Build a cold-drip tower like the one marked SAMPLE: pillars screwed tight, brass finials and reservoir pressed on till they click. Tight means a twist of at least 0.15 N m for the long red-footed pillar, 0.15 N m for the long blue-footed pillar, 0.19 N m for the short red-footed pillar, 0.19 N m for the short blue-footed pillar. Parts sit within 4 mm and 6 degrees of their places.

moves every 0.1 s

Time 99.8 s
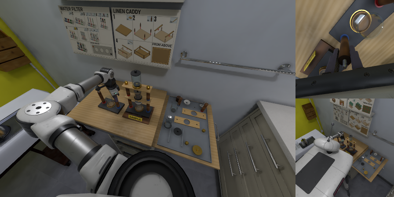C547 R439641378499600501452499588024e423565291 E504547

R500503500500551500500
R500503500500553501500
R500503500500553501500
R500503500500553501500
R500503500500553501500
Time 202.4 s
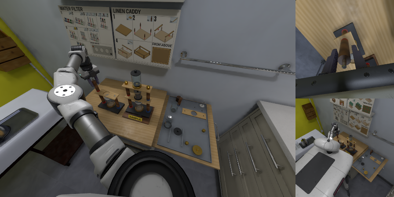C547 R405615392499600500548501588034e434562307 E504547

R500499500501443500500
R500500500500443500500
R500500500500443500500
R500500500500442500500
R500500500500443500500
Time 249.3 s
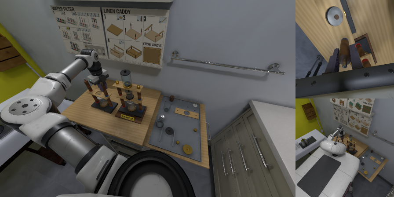C547 R425615379499600500561500579024e423558289 E504547

R500503500500555500500
R500503500500555500500
R500503500500555500500
R500503500500555500500
R500503500500555500500
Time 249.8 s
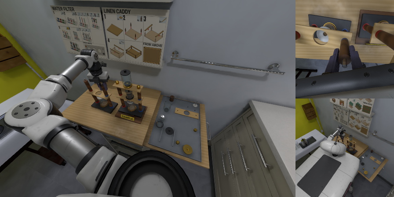C547 R425615379499600500599501489024e422561289 E504547

R500503500500554500500
R500503500500554500500
R500503500500555500500
R500503500500555500500
R500503500500555500500
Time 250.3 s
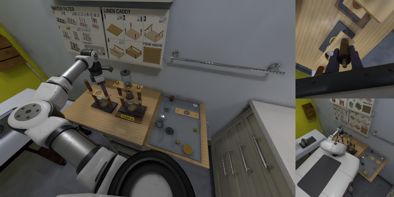C547 R425615379499600500551500414024e422563289 E504547

R500503500500555500500
R500503500500555500500
R501503500500555500500
R501503500500555500500
R500503500500555500500
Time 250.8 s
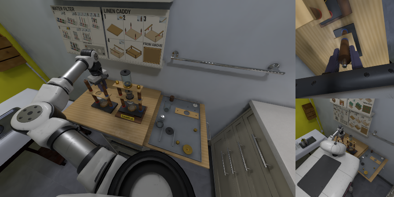C547 R425615379499600500443500417024e422565289 E504547

R500503500500555500500
R500503500500555500500
R500503500500551500500
R501503500500532500500
R501503500500512500500
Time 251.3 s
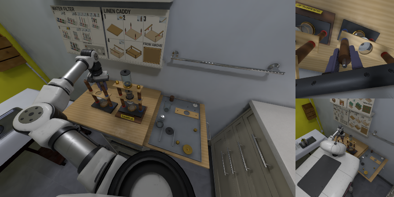C547 R425615379499600500401499483024e422567289 E504547

hold
R500503500
hold
R500501500
R500500500500499500514
R500500500500499500510
hold
R500500500500500500500
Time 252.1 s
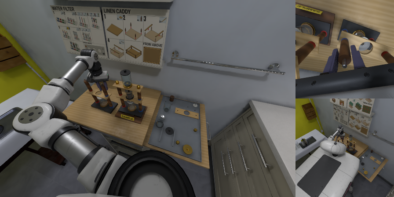C547 R425615379499600500401499483037e422566289 E504547

R500500500500496500500
R500500500500477500500
R500500500500457500500
R500500500500448500500
R500500500500446500500
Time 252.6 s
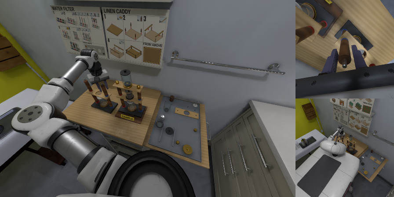C547 R425615379499600500424499435034e422566289 E504547

R500500500500445500500
R500500500500445500500
R500500500500445500500
R500500500500445500500e500500500
R500500500500446500500
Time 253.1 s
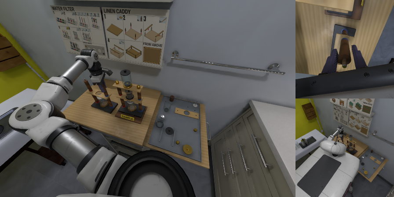C547 R424615379499600500517500401034e422564289 E504547

R501500500500446500500
R501500500500445500500
R500500500500445500500
R499500500501445500500
R500500500501446500500
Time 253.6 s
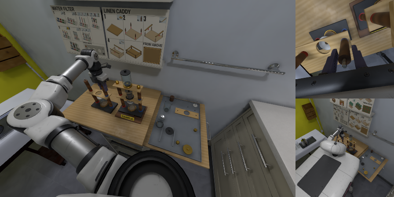C547 R425615379499600500593501464034e422562289 E504547

R500500500500446500500
R500500500500445500500
R500500500500445500500
R500500500500445500500
R500500500500446500500
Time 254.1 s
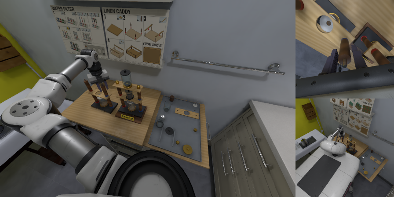C547 R425615379499600500579501561034e423559289 E504547

R500500500500446500500
R500500500500445500500
R500500500500445500500e501497500
R500500500500446500500
R500500500500446500500
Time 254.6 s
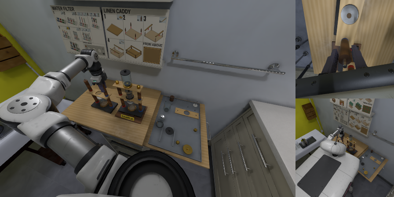C547 R425615379499600500489500599034e423556289 E504547

R500500500500445500500
R500500500500449500495
R500500500500468500500
hold
hold
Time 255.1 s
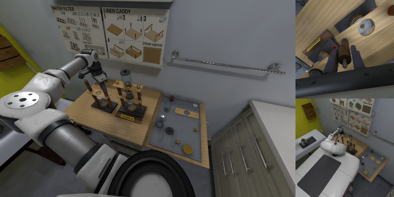C547 R425615379499600500428499569029e424553289 E504547

R500500500500500500495
hold
R500500500500500500495
hold
R500500500500504500500
R500501500500523500500
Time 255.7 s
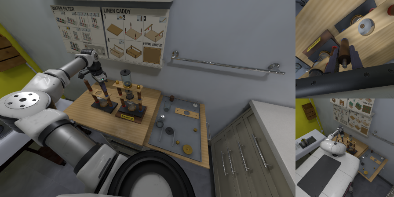C547 R425615379499600500429499571024e424553289 E504547

R500502500500543500500
R500503500500552500500
R500503500500555500500
R500503500500555500500
R500503500500555500500
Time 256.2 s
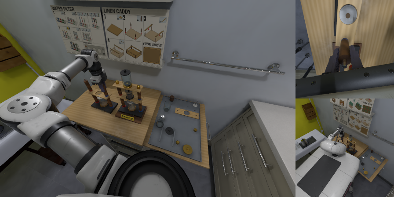C547 R425615379499600500514500599024e423557289 E504547

R500503500500555500500
R500503500500555500500
R500503500500555500500
R500503500500555500500
R500503500500555500500
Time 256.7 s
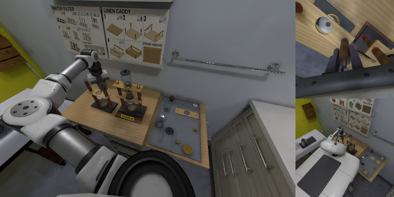C547 R425615379499600500588501548024e422560289 E504547

R500503500500555500500
R500503500500554500500
R500503500500554500500
R500503500500555500500
R500503500500555500500
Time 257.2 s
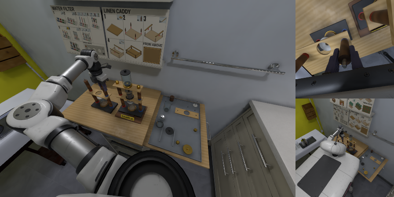C547 R425615379499600500581501441024e422563289 E504547

R500503500500555500500
R500503500500555500500
R500503500500555500500
R500503500500555500500
R500503500500555500500
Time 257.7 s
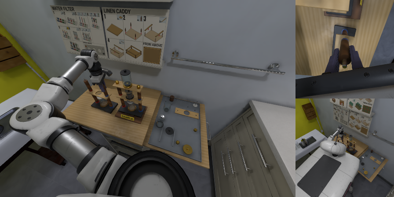C547 R425615379500600500491500400024e422565289 E504547

R500503500500555500500
R500503500500555500500
R500503500500555500500
R500503500500555500500
R500503500500552500500
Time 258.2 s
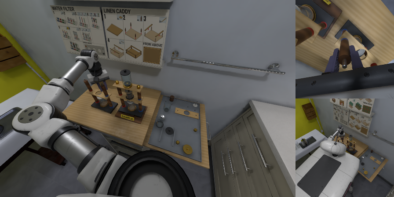C547 R424616379499600500411499455025e422566289 E504547

R500502500500533500500
R500502500500512500500
R500502500500503500500
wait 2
R500500500
R500499500500500500515
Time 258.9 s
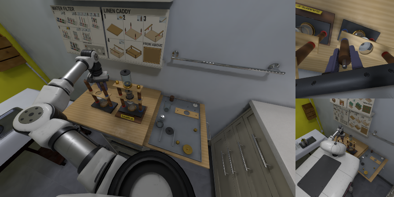C547 R425616379499600500401499483024e422567289 E504547

R500499500500500500510
hold
hold
hold
hold
hold
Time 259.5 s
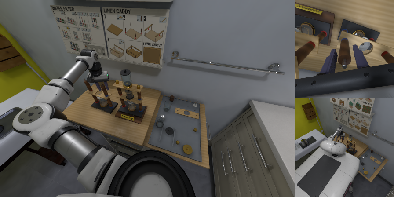C547 R425615379499600500401499483039e422567289 E504547

hold
R500500500500497500500
R500500500500479500500
R500500500500459500500
R500500500500450500500
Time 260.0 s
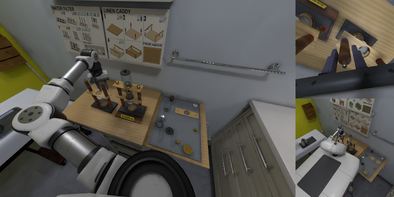C547 R425615379499600500411499454034e422566289 E504547

R500500500500448500500
R500500500500448500500
R500500500500449500500
R500500500500449500500
R500500500500452500495
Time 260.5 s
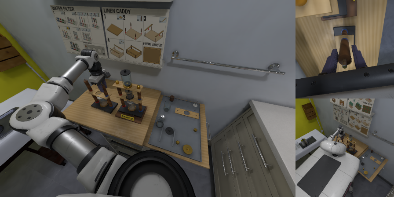C547 R425615379499600500488500401034e422564289 E504547

R501500500500469500500
hold
R500500500
R499500500500500500495
hold
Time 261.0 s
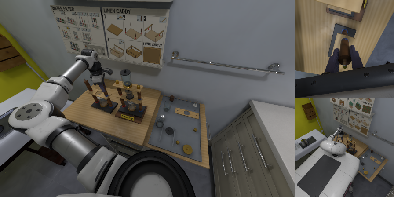C547 R425615379499600500516500401025e422563289 E504547

R500500500500500500495
hold
R500500500500504500500
R500502500500522500505
R500503500500542500500
R500503500500551500500
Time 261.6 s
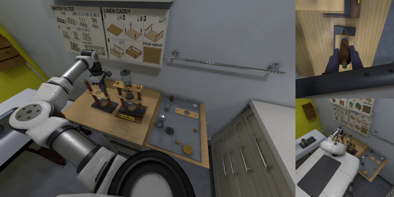C547 R424615379499600500485500401025e422564289 E504547

R500503500500553500500
R500502500500554500500
R500502500500554500500
R500502500500554500500
R500502500500550500500
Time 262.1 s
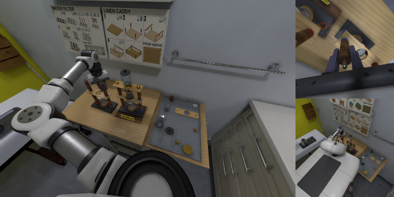C547 R424616379499600500409499458025e421566289 E504547

R501502500500532500500
hold
hold
R500501500
R500501500499501500515
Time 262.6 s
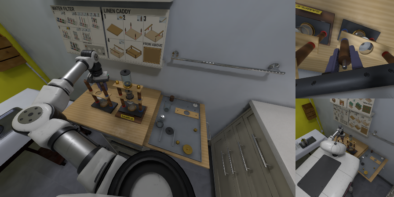C547 R425616379499600500401499484024e421567289 E504547

hold
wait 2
R500500500500500500500
hold
R500499500
R500491500
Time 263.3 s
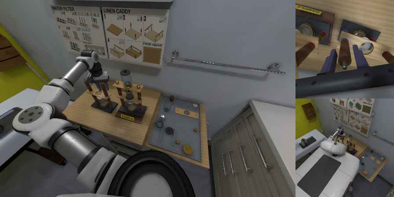C547 R425616379499600500401499484039e422566289 E504547

R501481500500500499500
R501472500
R501467499
R507467493499500500500
R515470485498500500506
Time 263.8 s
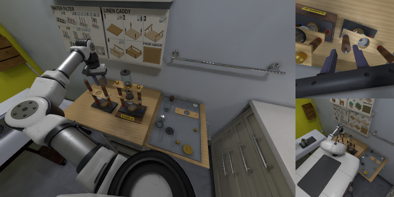C547 R426601378500600500401500484039e423559289 E504547

R528474474497501500500
R539477466495503499520
R547483462496503499500
R551490462498504499510
R554500464499504499500
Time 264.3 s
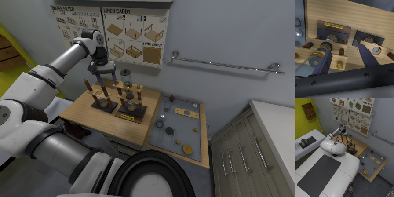C547 R447591360500600495401500489065e420553280 E504547

R556508469500504499500
R557517474500505499500
R557524478501505500500
R556530483502505499500
R555534486502505499500
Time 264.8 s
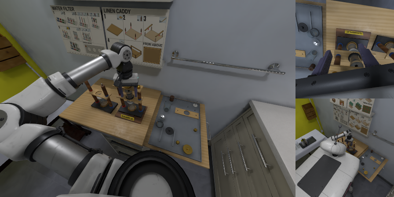C547 R477601347499600497400499498065e420555280 E504547

R553537489502505499500
R552538491501505499500
R551541494501505499500
R549543495501505499500
R545547496501504499500
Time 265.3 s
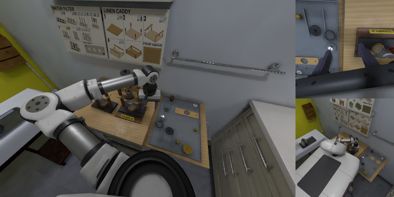C547 R503620343500600500400500506065e427562297 E504547

R540549497500503500500
R534549498500503500500
R528545498
R518536498
R509526499
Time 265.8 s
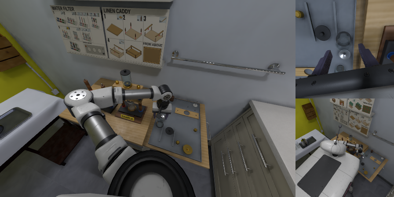C547 R522647341500600500401500511065e438574312 E504547

R503513500
R501504500500501500500
hold
hold
hold
hold
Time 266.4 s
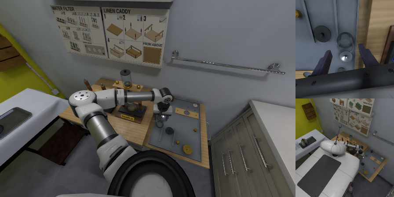C547 R523650341500600500401500512065e439575313 E504547

R499512501
R499525502
R499528501
R500523500500500500496e500517500
R500513500e499512499
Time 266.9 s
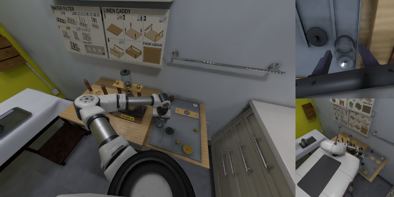C547 R523662341500600500401500512065e439581314 E504547

Re500502500
R500500500
R501500500500500500496
R500500500
R500500500500500500496
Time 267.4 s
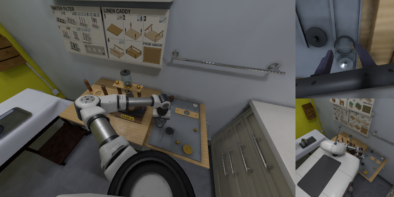C547 R523662342500600500401500512053e439582314 E504547

hold
R500500500500500500496
hold
R500500500500500500496
hold
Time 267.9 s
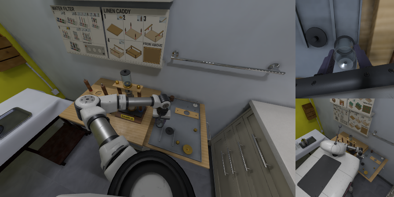C547 R523662342500600500401500512047e439582314 E504547

R500500500500500500496
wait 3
R500489500
R498479499
R489471498500499500500
R476467496500497500500
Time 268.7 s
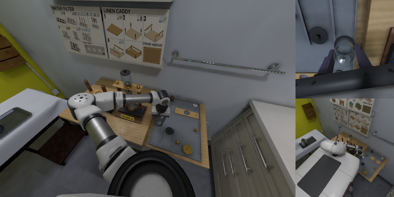C547 R519652341500600500401500511047e437577312 E504547

R458468493500492500500
R444472491500487500500e462485448
R437476492499483500500
R435479495499480500500
R434481499500476500500
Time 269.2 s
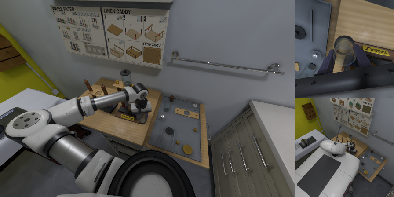C547 R488639337500600500402500481047e419569284 E504547

R433480503500473500500
R434479507500471500500
R436477511499469501500
R437476515499467501500
R438476519500465501500
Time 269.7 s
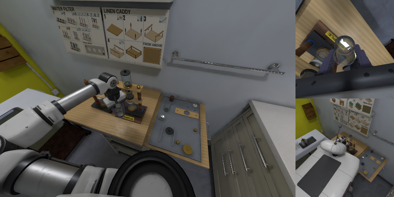C547 R452626343500600500429500430047e413562262 E504547

R439476522500464501500
R440476526500464501500
R442476532500464501500
R445478537500465500500
R450481543500467501500
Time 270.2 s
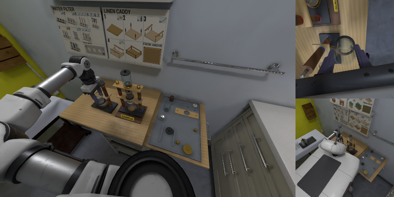C547 R421613360501600499489499401047e416556268 E504547

R454484549500470501500
R461490552501476501500
R469496550501483502500
R480504539500491502500
R489509526500497501500
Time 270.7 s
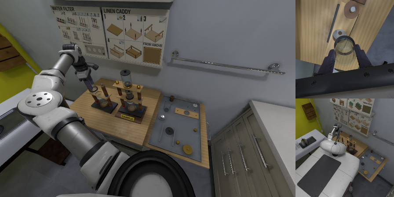C547 R404611383501600499523499403047e426559295 E504547

R495507513
R499503505
hold
hold
hold
hold
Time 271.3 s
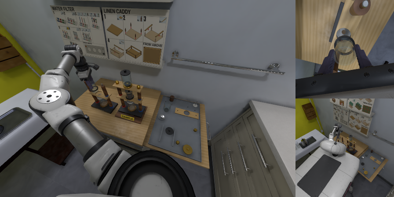C547 R403612385500600500522500403047e429560299 E504547

R507504501
R512508503
R510511503
R506513502
R503513500501500500500
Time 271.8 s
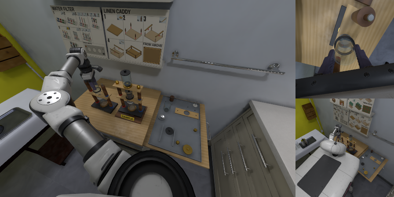C547 R407616386500600500522500403047e428562299 E504547

R501511500
R500509500
R500509500
R499509500
R499509500
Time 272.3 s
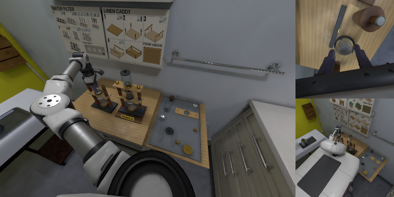C547 R407622386500600500522500403047e427565298 E504547

R500506500
hold
hold
R500501500
R500501500500500500515
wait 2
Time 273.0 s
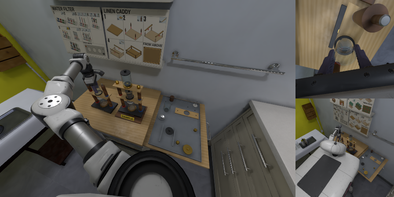C547 R407623386500600500522500403052e427565298 E504547

hold
hold
R500499500
R500498500
R500494500
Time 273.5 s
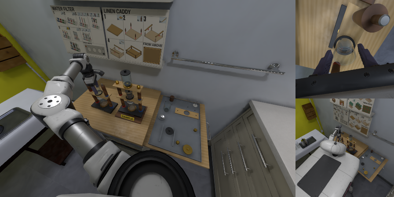C547 R407623386500600500522500403062e427565298 E504547

R500488500
R500480500
R502474499
R509466496499500501500
R519460491499501502497
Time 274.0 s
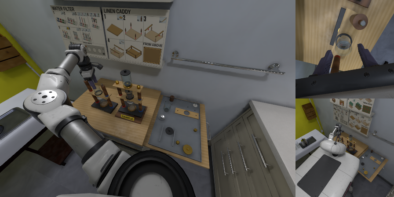C547 R410609385499600500522500402062e428559297 E504547

R533461483499502503500
R545467475499502502500
R552475470499503501500
R555483467499504500500
R556489464499504499500
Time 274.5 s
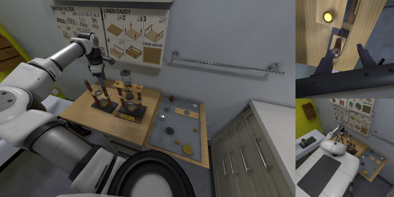C547 R435594370495600500517501401059e424546283 E504547

R556494462499504498500e492496476
R555499460500505498497e490507479
R554503460500505497500e491507481
R554507460499505497500
R554511461499506497497
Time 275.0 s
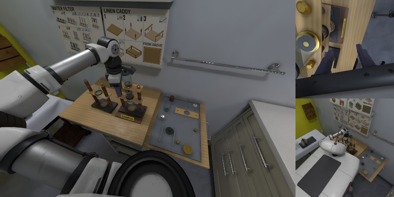C547 R462594351497600500509501400056e421545272 E504547

R556517465499506498500
R557521472499506498500
R558526486500507498500e505510528
R558531500500508498500e510523548
R555533516499508499500e517523558
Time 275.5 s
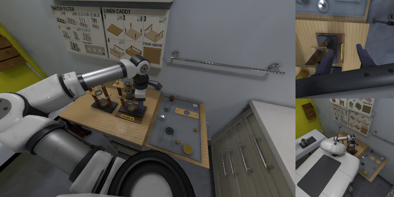C547 R495609341500600500494500400056e423549282 E504547

R551533527499508499500e526518559
R547532535500507499500
R543531541501507499500
R540530545501508500500
R540529547501508500500
